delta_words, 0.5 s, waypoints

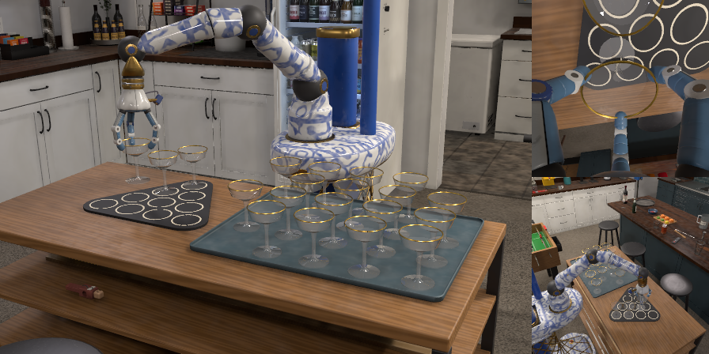R -365 461 1736, -2 99 -12, 37 -11 -92, 75, tips 0 -46 146, 39 22 146, -39 23 146. Base. Camera 633, -1 31 95, 100 2 0

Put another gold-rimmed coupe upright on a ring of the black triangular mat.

R left 15 down 25 away 18 tipaway 0 close 15t500510498i491494499m511490498 B500500500
